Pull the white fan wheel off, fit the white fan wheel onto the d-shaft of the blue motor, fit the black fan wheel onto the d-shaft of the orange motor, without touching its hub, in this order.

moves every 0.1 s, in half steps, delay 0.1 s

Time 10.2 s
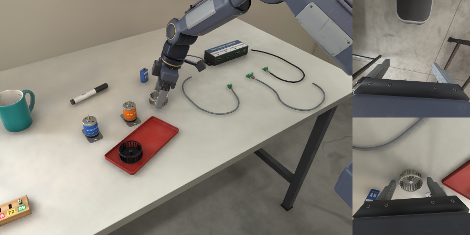C540 R487643445469595500499500400080e549537403 L571569262500600500567500426110e649505264

R502498502500574500500
R504498502500574500500
R504498502500574500500e463518432
R502498502500574500500
R502498500500576500500
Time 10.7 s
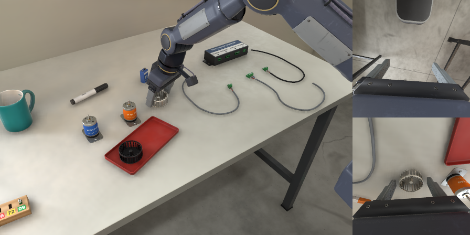C540 R487643445476595520435500424080e541538388 L571569262500600500567500426110e649505264

R504498500500570500500
R504498500500554500500
R504498502500536500500
R504498502500518500500
hold
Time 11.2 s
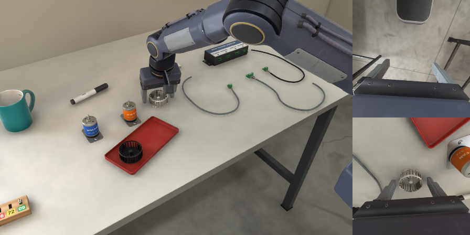C540 R487643445491595529405500469080e534546376 L571569262500600500567500426110e649505264

R502498498
hold
R502500500
R502506502
R502508502500500502463
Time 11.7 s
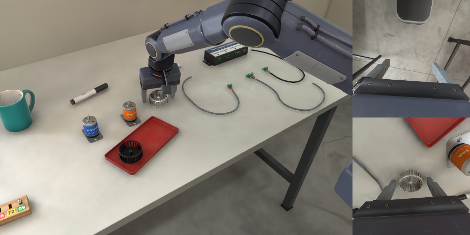C540 R487643445491595529404500471080e533546375 L571569262500600500567500426110e649505264

R504504500
hold
hold
R502498500
hold
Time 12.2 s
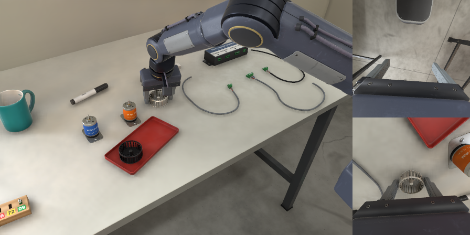C540 R487644446491595529404499471060e533546376 L571569262500600500567500426110e649505264

hold
hold
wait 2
R502480500500498500500
R502458500500494500500
R500426498500480500500
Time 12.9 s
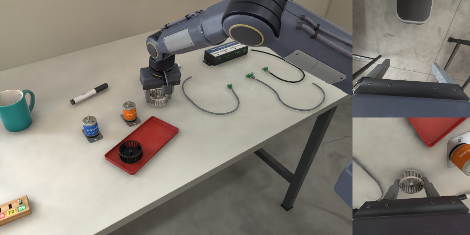C540 R487642446490595529405499470058e534546376 L571569262500600500567500426110e649505264

R494406492500466500500
R480402478500458500500 L504498500
R462412466500456500500
R440436450500456500500
R429462437500456500500
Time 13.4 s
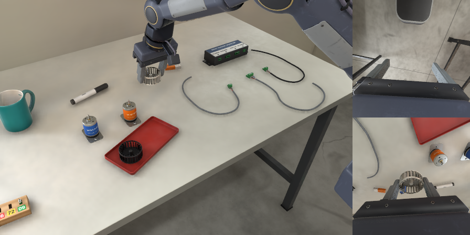C540 R480619440481595524420499440058e542531376 L571569262500600500567500426110e649505264

R423482431500456500500
R419492429500456502500e478528492
R421498431500456502500e474536494
R417498427500454502500e472544500
R421496431500456500500e470552504
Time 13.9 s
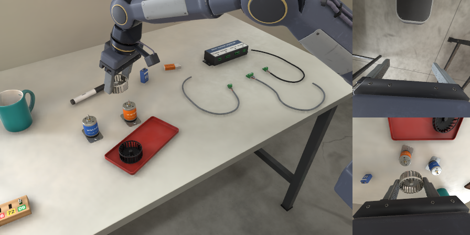C540 R458616422473595515452500412058e539535374 L571569262500600500567500426110e649505264

R423498431498458500500
R436498443498466502500
R458498464500476502500
R478496480500486502500
hold
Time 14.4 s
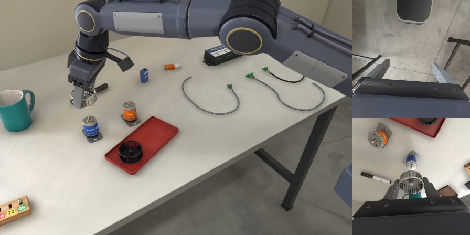C540 R441616407470595505482499402058e532550376 L571569262500600500567500426110e649505264

hold
hold
R506508498
R508520498
R508528498
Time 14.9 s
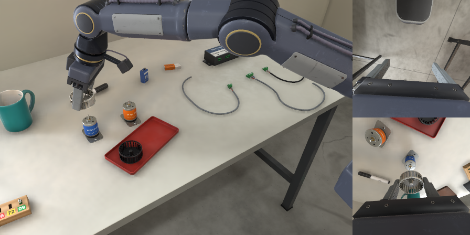C540 R441617407469595505482499402058e531551376 L571569262500600500567500426110e649505264

R508530498
R508526498500498500500
R506520500
R504514500
R502510500
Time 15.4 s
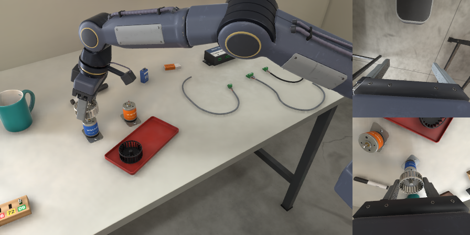C540 R442625407469595504483499401058e531551375 L571569262500600500567500426110e649505264

R502508500
R504504500
R504502500
hold
R502500500
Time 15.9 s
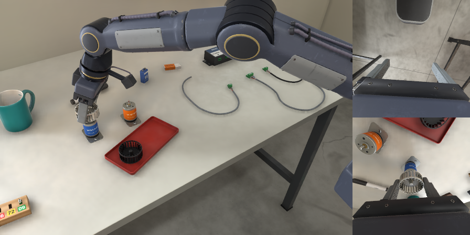C540 R442627407469595504483499401058e531552375 L571569262500600500567500426110e649505264

R502502500
R502504500
R502504500
hold
R502502500
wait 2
R502508500
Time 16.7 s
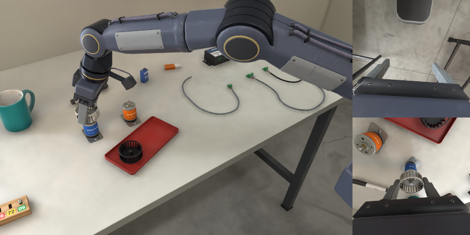C540 R442628407469595504483499401058e530553376 L571569262500600500567500426110e649505264

R502512498
R502516498
R502516498
R502516498
R502518498
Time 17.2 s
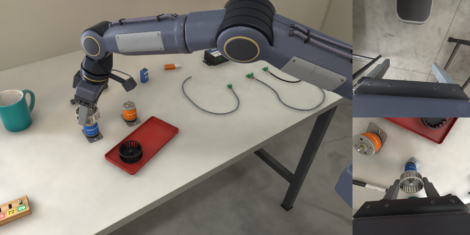C540 R442629407469595505483499401058e530554376 L571569262500600500567500426110e649505264

hold
R502520498
R502522498
R502522498
hold
hold
R502526498
R502528498
R502530498
R502532498
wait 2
R502534498
R504536498
R504538498
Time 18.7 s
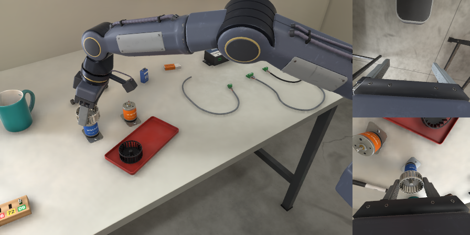C540 R442629407468595505483499401058e530554376 L571569262500600500567500426110e649505264

R504540498
hold
hold
R504532498
R504524498
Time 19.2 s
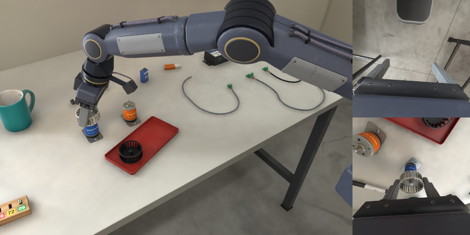C540 R442630407468595505483500401058e530554375 L571569262500600500567500426110e649505264

R504508498
R504500498
R504494498
hold
R504492498
hold
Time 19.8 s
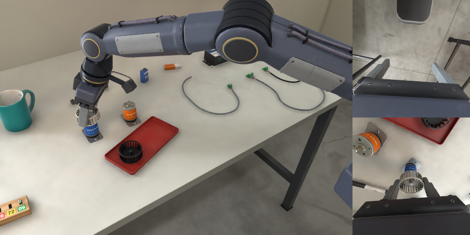C540 R442630407469595505483499401058e530554376 L570569262500600500567500426110e649505264

hold
R504496500
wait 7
R504498500500500500511
hold
hold
hold
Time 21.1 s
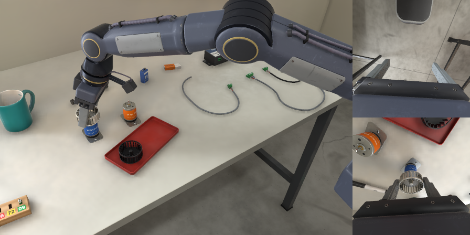C540 R442630407469595505483499401068e530554376 L571569262500600500567500426110e649505264

R502492500
R504474498
R510454494500498500500
R526442482500492500500
R548444468500486498500
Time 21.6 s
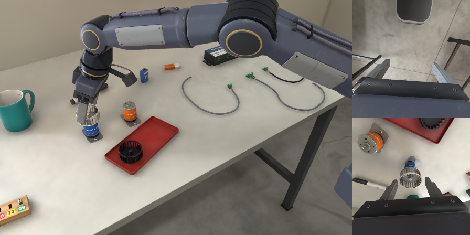C540 R443624406469595504484499401069e531551375 L571569262500600500567500426110e649505264

R566460457500482496500
R574484451502480496500
R576506451502480496500
R576520451500480496500
R568540457500482496500
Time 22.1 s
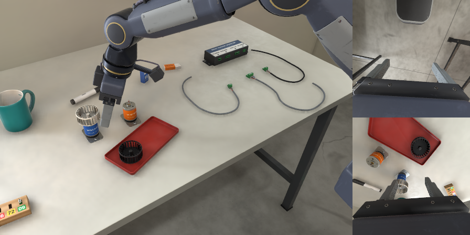C540 R460619394472596500502500400069e542530370 L571569262500600500567500426110e649505264

R556554464500482496500
R538552474500486496500
R522538484500490498500
R514520492
hold
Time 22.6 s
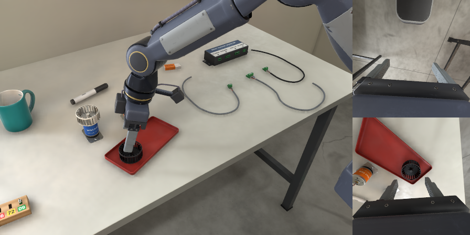C540 R471631386474597496515500401069e545526369 L571569262500600500567500426110e649505264

hold
hold
R502498502
hold
R502504500
R502514500
